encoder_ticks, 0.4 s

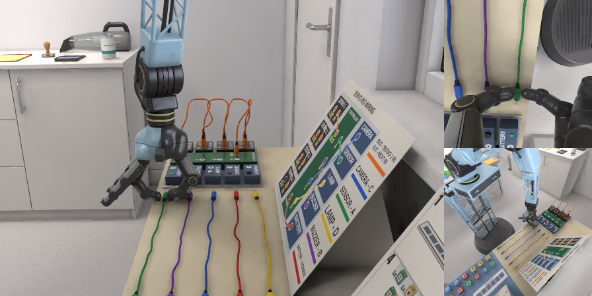R joints 6 62 20 123 85 -18 117, 525 101 3, -2 0 -100, -95 31 2, 12, tips 0 -18 157, 30 123 159, 0 17 160, -30 123 159. Torso joints 580. Base. Camera 339 -862 463, 30 89 -33, 95 -33 -2
2121,2749,2273,3444,3012,1848,3381,12,0,-18,157,30,123,159,0,17,160,-30,123,159,580,0,0,2048

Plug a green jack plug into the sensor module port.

2122,2751,2273,3443,3012,1848,3382,4,0,-14,157,30,125,157,0,12,160,-30,125,157,580,0,0,2048
